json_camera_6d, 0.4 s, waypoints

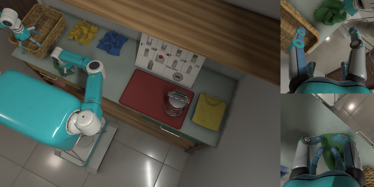R -484 -161 1447, 2 33 94, -83 -53 20, 34, tips 0 -24 123, 24 0 123, 0 23 123, -24 0 123. L -647 -299 1236, 1 35 94, 92 37 -14, 126, tips 0 73 123, 73 0 123, 0 -73 123, -73 0 123. Base. Camera 1330, 0 -34 -94
{"right": {"position": [-0.484, -0.161, 1.447], "rotation": [-0.562, 0.783, -0.267, -0.827, -0.525, 0.199], "gripper": 0.034, "thumb": [0.000, -0.024, 0.123], "index": [0.024, 0.000, 0.123], "middle": [0.000, 0.023, 0.123], "ring": [-0.024, 0.000, 0.123]}, "left": {"position": [-0.647, -0.299, 1.236], "rotation": [0.400, -0.859, 0.318, 0.916, 0.373, -0.145], "gripper": 0.126, "thumb": [0.000, 0.073, 0.123], "index": [0.073, 0.000, 0.123], "middle": [0.000, -0.073, 0.123], "ring": [-0.073, 0.000, 0.123]}, "base": [0.000, 0.000, 0.000]}

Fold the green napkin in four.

{"right": {"position": [-0.485, -0.162, 1.447], "rotation": [-0.460, 0.839, -0.291, -0.888, -0.430, 0.164], "gripper": 0.034, "thumb": [0.000, -0.024, 0.123], "index": [0.023, 0.000, 0.124], "middle": [0.000, 0.024, 0.123], "ring": [-0.024, 0.000, 0.123]}, "left": {"position": [-0.647, -0.299, 1.237], "rotation": [0.400, -0.859, 0.319, 0.916, 0.373, -0.145], "gripper": 0.126, "thumb": [0.000, 0.073, 0.123], "index": [0.073, 0.000, 0.123], "middle": [0.000, -0.073, 0.123], "ring": [-0.073, 0.000, 0.123]}, "base": [0.000, 0.000, 0.000]}
